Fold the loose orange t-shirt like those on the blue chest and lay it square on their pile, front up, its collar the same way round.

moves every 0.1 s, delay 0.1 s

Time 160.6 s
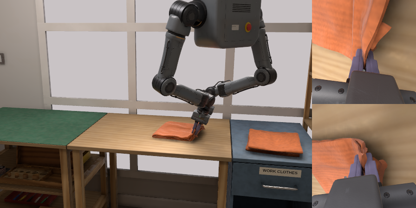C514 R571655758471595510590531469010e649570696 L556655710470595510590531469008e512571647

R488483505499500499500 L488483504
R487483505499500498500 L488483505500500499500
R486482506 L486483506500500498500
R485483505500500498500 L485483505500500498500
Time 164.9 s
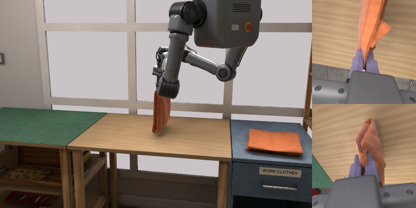C514 R519593776481598507593520469010e602570726 L505593728486597521594520471008e517573632

hold
L499499500
hold
hold
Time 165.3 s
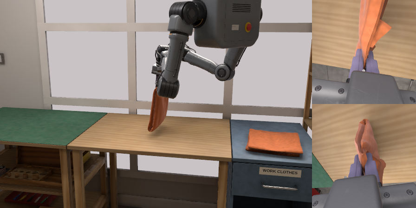C514 R518592776481598506593520469010e600569727 L505592728486597521594520471008e516573633

L500500500500500499500
hold
hold
hold
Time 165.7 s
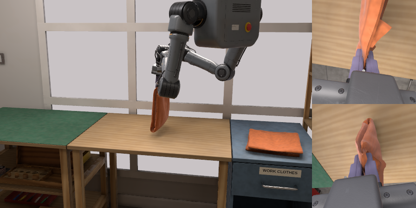C514 R518592776481598506593520469010e600569727 L505592728487597521594519471008e517573633

hold
hold
hold
hold
